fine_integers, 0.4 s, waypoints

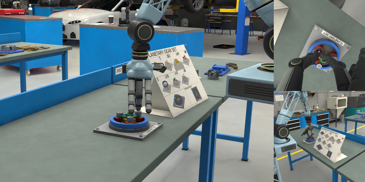R 493 296 955, 1 0 -100, -60 80 -1, 0, tips 0 -12 177, 30 125 157, 0 8 179, -30 119 162. Camera -345 1546 1351, 55 -81 -22, -82 -57 3
49304,29593,95524,-9866,29757,-110,0,0,-1229,17662,3034,12488,15680,0,823,17880,-3034,11949,16155

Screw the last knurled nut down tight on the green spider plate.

49138,29486,95524,-21456,22946,-56,51,0,-1014,17539,3034,11985,16084,0,286,17661,-3034,11851,16176
